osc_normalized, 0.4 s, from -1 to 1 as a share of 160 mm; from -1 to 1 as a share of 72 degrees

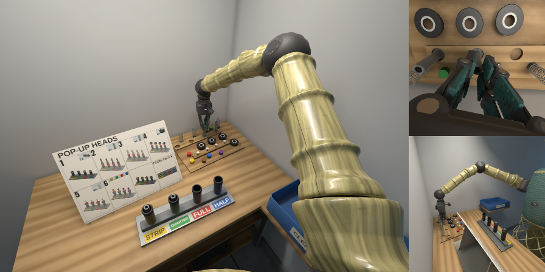R 927 -358 106, 0 -1 -100, 13 99 -1, 13. Base. Camera 130 -34 713, 72 -30 -63, -38 -93 0

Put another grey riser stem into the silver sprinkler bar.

[-0.137, 0.072, 0.407, 0.001, -0.001, 0.021, 0.89, 0.000, 0.000, 0.000]
